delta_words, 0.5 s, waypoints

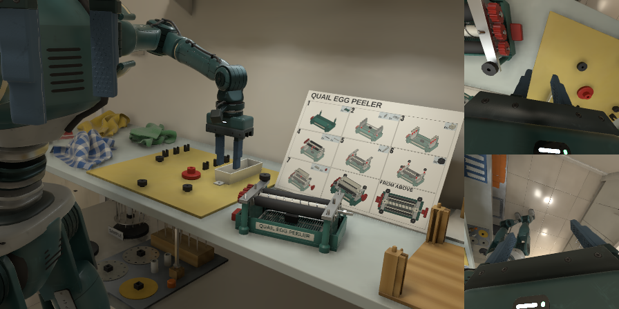R -123 61 358, 0 100 0, -16 0 -99, 110. L 4 342 1084, 1 100 1, -82 0 57, 39. Base. Camera 1304, 1 28 96, 100 -4 0

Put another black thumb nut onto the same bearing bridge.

R right 0 L left 61 down 26 away 32 ccw 44 B500500500
